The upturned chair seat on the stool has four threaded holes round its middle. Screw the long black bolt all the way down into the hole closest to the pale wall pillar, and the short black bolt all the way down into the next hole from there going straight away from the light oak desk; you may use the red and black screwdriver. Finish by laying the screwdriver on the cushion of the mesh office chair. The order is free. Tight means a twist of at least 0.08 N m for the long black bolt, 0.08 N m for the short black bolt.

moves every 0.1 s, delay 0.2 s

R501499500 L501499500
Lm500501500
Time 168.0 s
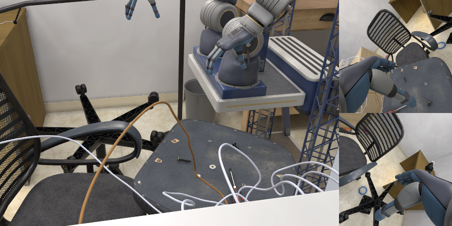C531 R478583554500600500402500482081t513490603i518589604m503590605r489590602e562507608 L540596474500600500598500518081t513510603i518411604m503411605r489410602e615522535

Li498500500m500516499r500509501
Li496500500m500537488r500536496
Li496500500m501547468r502554473
L500500501i497500500m502535463r502544457
Lr502520462
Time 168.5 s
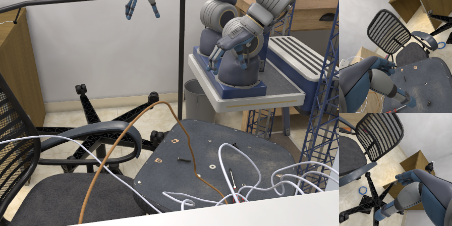C531 R478583554500600500402500482081t513490603i518589604m503590605r489590602e562507608 L540596474500600500598500518068t513510603i514411604m504448592r489447596e615522535

hold
Lm500501494r500499492
Lm500500496
Lr500500497
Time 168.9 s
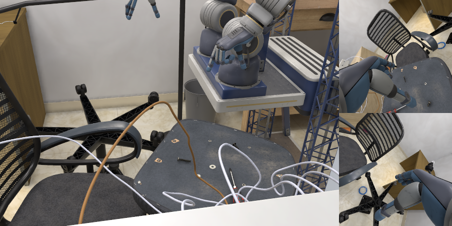C531 R478583554500600500402500482081t513490603i518589604m503590605r489590602e562507608 L540596475500600500598500518060t513511603i513411604m505464566r491467558e615522535

L499499499500499500500
L497498499500497501500
L495497498500494501500e490493504
L492497497501492501500e484489506
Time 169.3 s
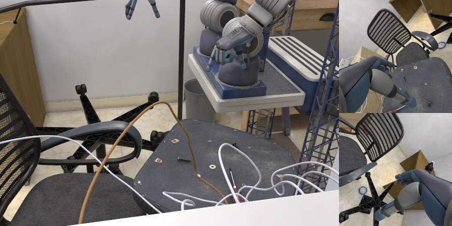C531 R478583554500600500402500482081t513490603i518589604m503590605r489590602e562507608 L539596474499600500598501520061t513511603i513411604m505464563r491467555e614522535

L490498496501490502500e480488505
L489499494501487502500e478487506
L487500492501484502500e473485505
L487502489502482502500e469485504
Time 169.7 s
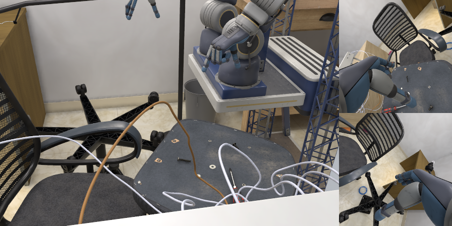C531 R478583554500600500402500482081t513490603i518589604m503590605r489590602e562506608 L535595472497600501594502535061t513511603i513411604m505464563r491467555e606517538

L488504487502480502500e465485503
L489507485502478501500e461486501
L492512482501476501500e458486498
L496516480501473500500e455488494
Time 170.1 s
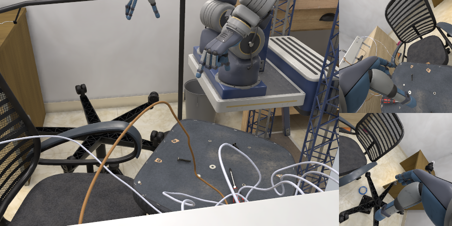C531 R478583554500600500402500482081t513490603i518589604m503590605r489590602e562507608 L529597466494600503579503561061t513511603i513411604m505464563r491467555e590510538

L501520479502471499500e453491490
L506525479502470498500e451494486
L513530479501468496500
L521533481500465495500
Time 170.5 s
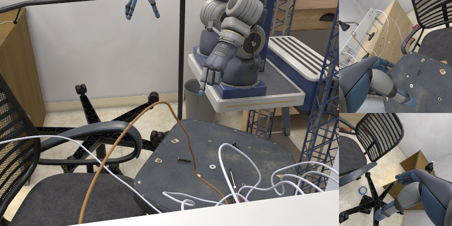C531 R478583554500600500402500482081t513490603i518589604m503590605r489590602e562507608 L529606457494600503546500589061t513511603i513411604m505464563r491467555e570506533

L527535485500462495500e454505473
L528534488500458497500e457508470
L522528491497454502500e464510471
L511519495492453507500e472510477
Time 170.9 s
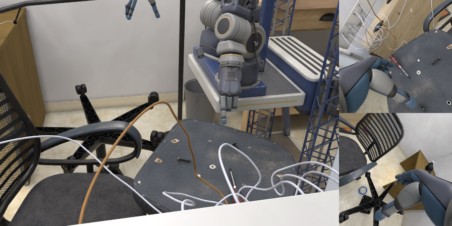C531 R478583554500600500402500482081t513490603i518589604m503590605r489590602e562507608 L540621450499600503490497599061t513511603i513411604m505464563r491467555e550508521

L504512498489454511500e479509482
L501508501488456512500e484508486
L501506505487458511500e487507487
L503505509487461509500e488507488
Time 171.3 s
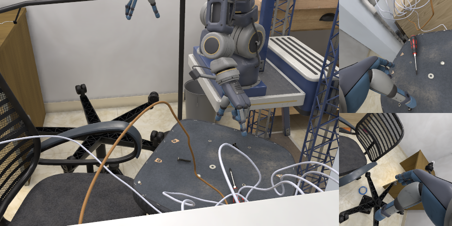C531 R478583554500600500402500482081t513490603i518589604m503590605r489590602e562507608 L543628448489598484429504570061t513511603i513411604m505464563r491467555e540512513

L505504513488463508500e489506489
L506504516488465506500e491506490
L506503518489468504500e492506490
L506503520490472503500e493506491
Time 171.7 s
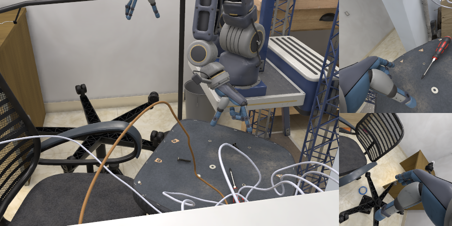C531 R478583554500600500402500482081t513490603i518589604m503590605r489590602e562507608 L544630453495592460402503520061t513511603i513411604m505464563r491467555e536515508

L506502520490475502500e493505491
L506500519491478500500e495505492
L505499518493481499500e496505493
L504499516494484499500e496504495
